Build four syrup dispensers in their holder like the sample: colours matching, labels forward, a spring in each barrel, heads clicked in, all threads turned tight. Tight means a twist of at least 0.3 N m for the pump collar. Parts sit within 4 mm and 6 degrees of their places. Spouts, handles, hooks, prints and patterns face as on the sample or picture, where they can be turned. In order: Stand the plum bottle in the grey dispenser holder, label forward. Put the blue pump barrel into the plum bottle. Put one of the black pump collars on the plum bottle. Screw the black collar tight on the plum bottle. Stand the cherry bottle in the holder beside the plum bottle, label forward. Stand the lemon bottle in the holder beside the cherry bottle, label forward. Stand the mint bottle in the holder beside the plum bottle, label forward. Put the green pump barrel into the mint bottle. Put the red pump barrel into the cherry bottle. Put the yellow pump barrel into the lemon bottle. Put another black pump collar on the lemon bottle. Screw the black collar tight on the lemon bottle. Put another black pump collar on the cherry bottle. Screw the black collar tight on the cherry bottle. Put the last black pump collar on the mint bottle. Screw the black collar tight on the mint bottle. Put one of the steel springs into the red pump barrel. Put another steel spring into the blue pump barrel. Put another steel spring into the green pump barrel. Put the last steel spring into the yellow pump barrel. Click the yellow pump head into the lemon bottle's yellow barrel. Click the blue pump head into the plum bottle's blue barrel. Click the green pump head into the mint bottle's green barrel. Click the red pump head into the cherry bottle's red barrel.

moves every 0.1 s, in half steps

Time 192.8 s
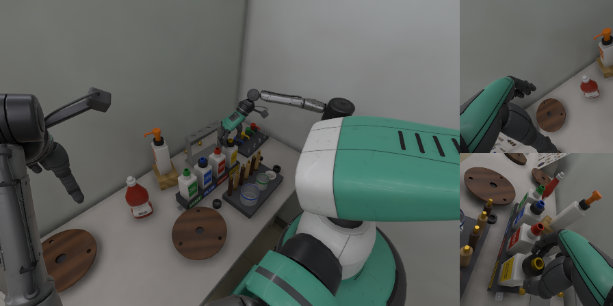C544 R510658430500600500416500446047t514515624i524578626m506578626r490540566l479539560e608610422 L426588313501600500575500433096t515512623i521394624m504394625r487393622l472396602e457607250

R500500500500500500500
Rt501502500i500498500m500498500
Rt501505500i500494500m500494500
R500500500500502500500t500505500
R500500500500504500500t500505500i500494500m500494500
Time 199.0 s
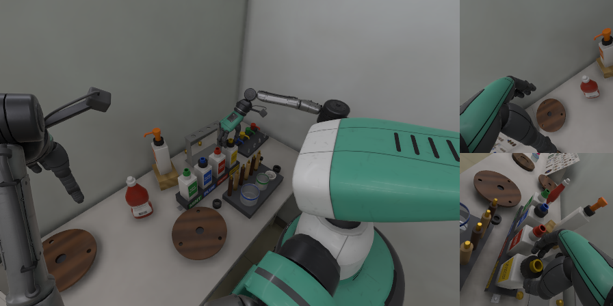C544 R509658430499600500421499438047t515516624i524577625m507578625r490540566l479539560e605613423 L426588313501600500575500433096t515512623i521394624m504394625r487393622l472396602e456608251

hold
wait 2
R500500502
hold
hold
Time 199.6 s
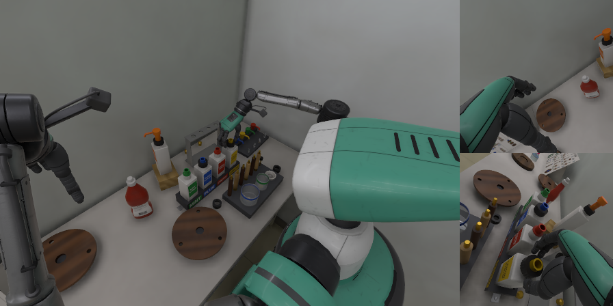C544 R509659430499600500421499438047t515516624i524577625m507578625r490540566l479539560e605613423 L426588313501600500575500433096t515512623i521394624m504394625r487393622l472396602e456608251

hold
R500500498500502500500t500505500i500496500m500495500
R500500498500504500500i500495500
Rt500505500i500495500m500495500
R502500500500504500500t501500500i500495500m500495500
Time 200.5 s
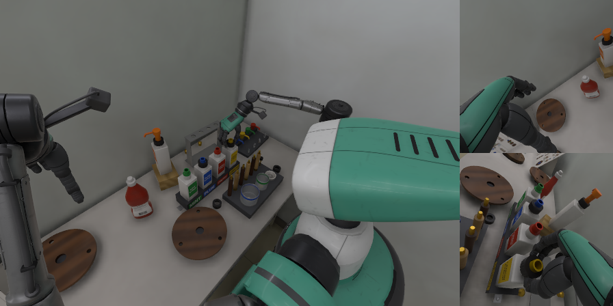C544 R508659430500600500412500452035t514517624i524569626m507566626r490540566l479539560e608613423 L426588314501600500575500433096t515512623i521394624m504394625r487393622l472396602e456608251

R502500502502574500500m500494500
R502498502502586502500t501506499i499496499m500498499
R504502499500590502500t501512498i499493499m500497498r500501498l501501498
R500498500500592502500t502517497i499491498m499496497r500500497
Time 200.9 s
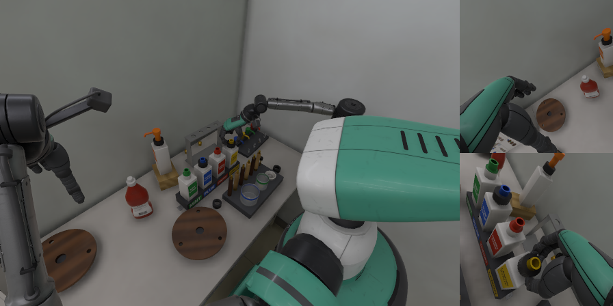C544 R509659430499600501401499512029t513521624i524568625m507562624r490540565l479539559e617610421 L426588313501600500575500433096t515512623i521394624m504394625r487393622l472396602e457607250

R500500500500594500500m499495498r500500497l501500497
R502500500500598500500t504515497i499489497m500495498r500500497l501500497e480482502
R504500499500600500500r500500497
R502500500502606500500m500496499r500500497l500500498e437472503
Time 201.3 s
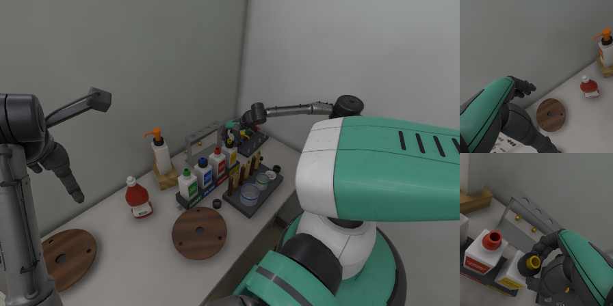C544 R510659430498600500432499574027t513523624i525568625m506561624r490540561l479539555e614606421 L426588313501600500575500433096t515512623i521394624m504394625r487393622l472396602e457607250

R502500500502610498500r500500497l500500498
R502498500502612498500e401470496
R502500500502614498500t505514497i497489497r500501497l500501498
R502500498502614498500e392484483
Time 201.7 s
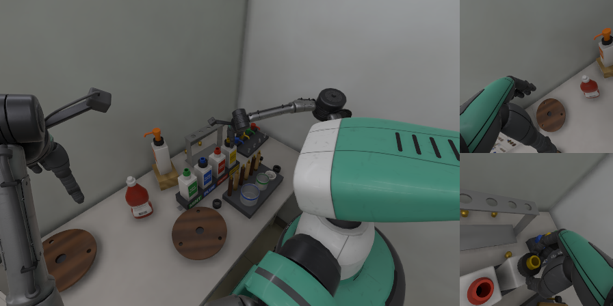C544 R510659430498600501507499600026t513523624i524568625m506560624r490541558l479540553e595601421 L426588313501600500575500433096t515512623i521394624m504394625r487393622l472396602e456608251

R501500496500612498500e397484478
R501500496500612498500m500497499r499501499l500501499e400466461
R501500496500612498500e407462456
R499500496500612498500e415476456
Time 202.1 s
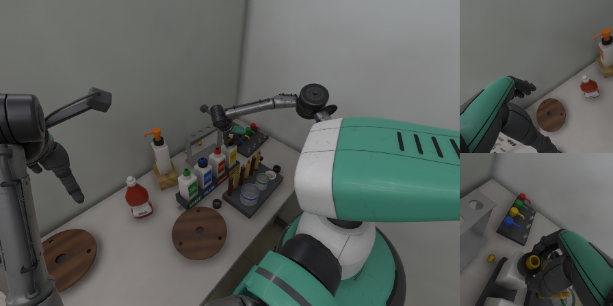C544 R510659430499600501577500564027t514522624i524568625m506560624r490542557l478541552e576595414 L426588313501600500575500433096t515512623i521394624m504394625r487393622l472396602e456607251

R499498496500610498500r500501499l500501499e429496464
R499498496500596498500e447502470
R500500498498576498500
R500498498498546500500
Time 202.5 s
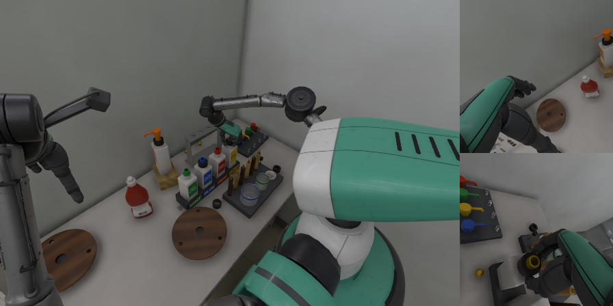C544 R510659429500600501600500505027t514522624i524568625m506560624r490542556l478542551e564596409 L426588313501600500575500433096t515512623i521394624m504394625r487393622l472396602e456607251

hold
R500500500500502500500
R500500500
Rt502511498i499491498m500498499r500501500
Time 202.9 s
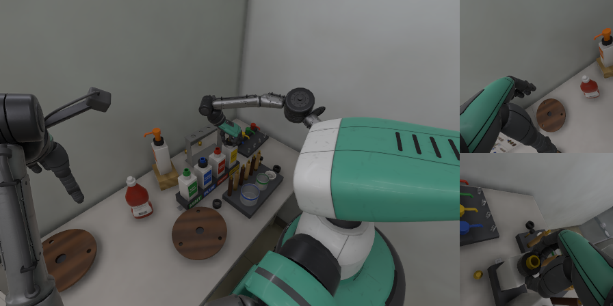C544 R510659429500600501600500502027t514522624i524568625m506560624r490542556l478542551e563597409 L426588313501600500575500433096t515512623i521394624m504394625r487393622l472396602e456607251

R502500500500496500500t501504500i500497500m500499500r500501500
R502500500500488500500t500499500i500501500m500501500r500499500
R500500502500466500500t500499500i500501500m500502500r500499500
R501498504500444500500t500498500i500502500m500502500e519476502
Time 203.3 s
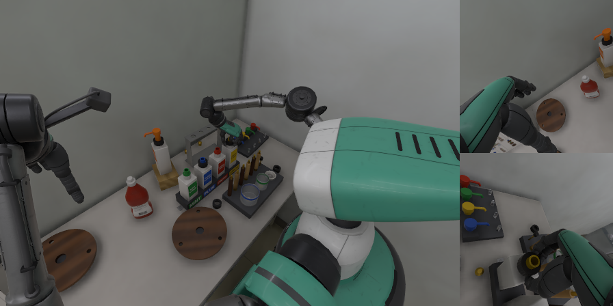C544 R510659429500600501598500519030t514520624i524570626m506561624r490542556l478542551e565596409 L426588313501600500575500433096t515512623i521394624m504394625r487393622l472396602e456607251

R501498504500422500500t500498500i500502500m500503500
R501498504500406500500t500495500i500506500m500508501r500500501l500499501
R501498504500398500500t501494500i500507500m500514501r500498503e558470515
R499496506498398500500i500505500m500512501r500499506l500499504
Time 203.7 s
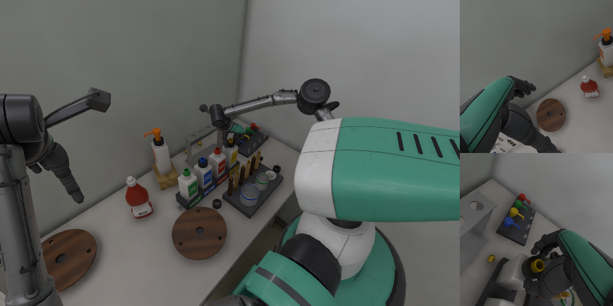C544 R510659430500600501563500577045t515515624i524577626m506573625r490541558l478541552e574589411 L426588313501600500575500433096t515512623i521394624m504394625r487393622l472396602e456607251

R499498506498398498500t501499500r500499504l501497504e578484521
R499498504500396500500t500502500r500500503l501498505e588506529
R501498504500396500500m500501500r500500502l501499504
R501500506498398500500r500500502
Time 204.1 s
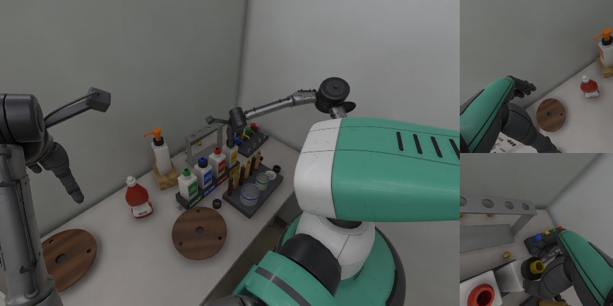C544 R510659431500600500492500600047t515515624i524578626m506577625r490540563l479539558e592589416 L426588313501600500575500433096t515512623i521394624m504394625r487393622l472396602e456607251

R499500504498398500500r500500502
R499500504498398500500r500500502l500500502e595550517
R501498504500398502500r500500502l500500501
R501500504498400502500r500500502
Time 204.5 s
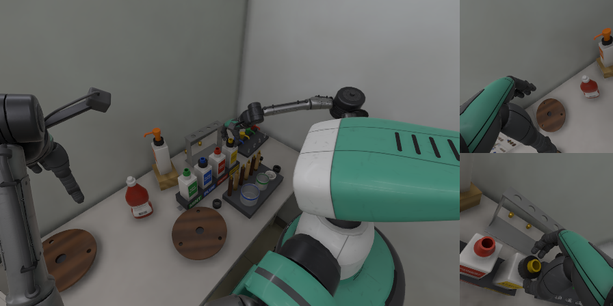C544 R509658432501600501426500568046t515516624i524578626m506577625r490540565l479539559e611598419 L426588313501600500575500433096t515512623i521394624m504394625r487393622l472396602e456608251

R500500502498404502500
R501500504498408500500e525524501
R499500504498410500500
R496500503498412500500e488534509 Le502500500
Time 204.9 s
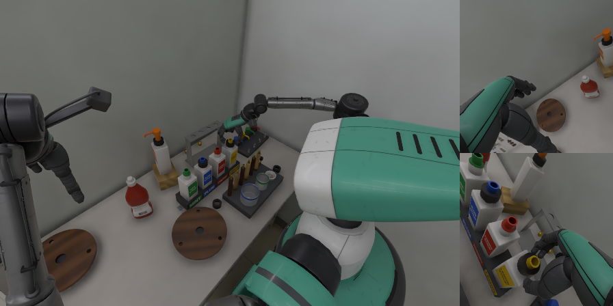C544 R509658432501600501400500507046t515516624i524578626m506577625r490540566l479539559e617604420 L426588313501600500575500433096t515512623i521394624m504394625r487393622l472396602e456607251

R498500502498408500500
R500502502498402500500
R498498500496404501500
R500500498498418500500
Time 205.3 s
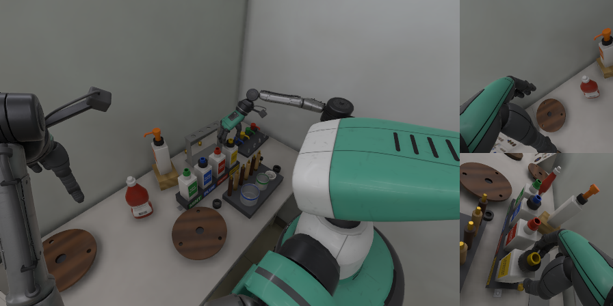C544 R509659433500600500418500443046t515516624i524578626m506577625r490540566l479539559e607610422 L426588314501600500575500433096t515512623i521394624m504394625r487393622l472396602e456607251

R500498498498440502500
R500498498500470500500
hold
R502500500500500500500
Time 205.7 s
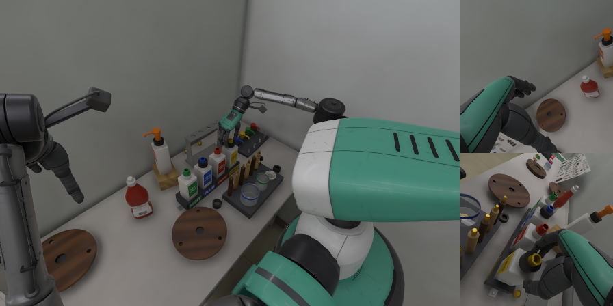C544 R509658432500600500431500428046t515516624i524578626m506577625r490540566l479539559e601612423 L426588313501600500575500433096t515512623i521394624m504394625r487393622l472396602e456607251

hold
hold
Rt500505500i500499499m500495500
hold
Ri500499500m500495500
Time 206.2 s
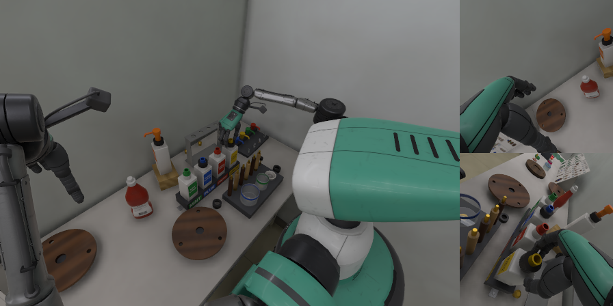C544 R509659432500600500431500428041t515519624i524578625m506574625r490540566l479539559e601612423 L426588313501600500575500433096t515512623i521394624m504394625r487393622l472396602e456607251

Rt500504500i499500500m500495500
Rm500495500
Rt500503500m500498500
Rt500503500m500501500
